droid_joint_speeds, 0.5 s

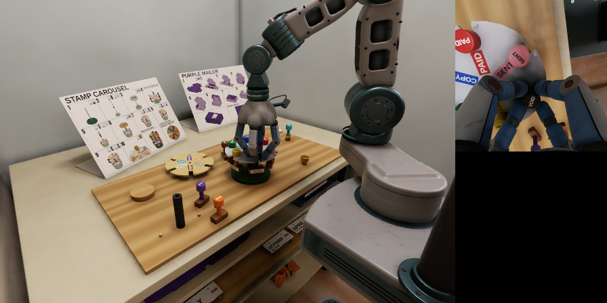R joints 36 -74 0 130 -1 51 -86, 409 74 122, -2 0 -100, -57 82 1, 24, tips 0 -20 158, 21 0 158, 0 23 158, -22 0 157. Torso joints 586. Base. Camera -85 543 452, 73 -53 -43, -60 -80 -2

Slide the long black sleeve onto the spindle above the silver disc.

[-0.06, 0.01, -0.14, -0.13, -0.01, 0.26, 0.12, 0.76, 0.000, -0.014, 0.000, 0.013, 0.000, 0.000, 0.000, 0.010, 0.000, -0.011, 0.000, 0.000, 0.000, 0.000, 0.000, 0.000]
